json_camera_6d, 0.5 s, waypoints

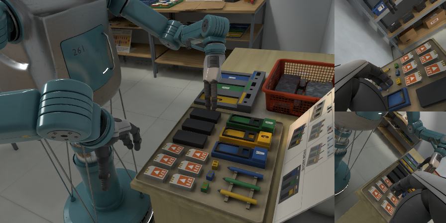R -98 107 530, 8 84 53, 33 -53 78, 96, tips 15 -12 123, 21 106 124, 4 106 125. L 135 -38 802, 9 84 54, 12 -55 83, 68, tips 15 -5 125, 21 -89 126, 4 -88 125. Base. Camera 1317, -9 -84 -54
{"right": {"position": [-0.098, 0.107, 0.530], "rotation": [-0.942, -0.107, 0.319, 0.326, -0.529, 0.784], "gripper": 0.096, "thumb": [0.015, -0.012, 0.123], "index": [0.021, 0.106, 0.124], "middle": [0.004, 0.106, 0.125]}, "left": {"position": [0.135, -0.038, 0.802], "rotation": [-0.989, 0.006, 0.147, 0.120, -0.547, 0.828], "gripper": 0.068, "thumb": [0.015, -0.005, 0.125], "index": [0.021, -0.089, 0.126], "middle": [0.004, -0.088, 0.125]}, "base": [0.000, 0.000, 0.000]}

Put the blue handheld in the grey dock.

{"right": {"position": [-0.098, 0.107, 0.530], "rotation": [-0.942, -0.107, 0.319, 0.326, -0.530, 0.783], "gripper": 0.096, "thumb": [0.015, -0.012, 0.123], "index": [0.021, 0.106, 0.124], "middle": [0.004, 0.106, 0.125]}, "left": {"position": [0.142, 0.021, 0.754], "rotation": [-0.902, -0.159, 0.402, 0.424, -0.514, 0.746], "gripper": 0.068, "thumb": [0.015, -0.005, 0.125], "index": [0.021, -0.089, 0.126], "middle": [0.004, -0.088, 0.125]}, "base": [0.000, 0.000, 0.000]}
